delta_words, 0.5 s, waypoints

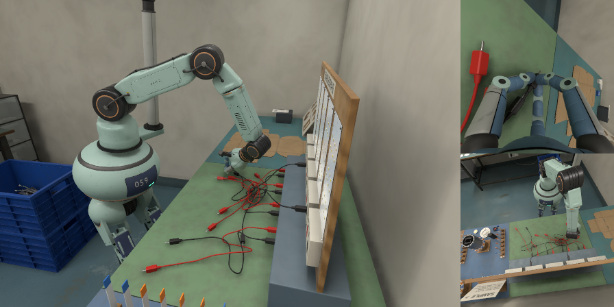R -15 525 1053, -46 63 62, 48 -41 78, 5, tips 0 -12 145, 5 2 143, -12 9 147. Base. Camera 556, 0 40 92, 100 1 0

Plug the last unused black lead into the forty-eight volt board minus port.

R up 3 near 1 close 5t500505498i499501500m508490494 B499500500
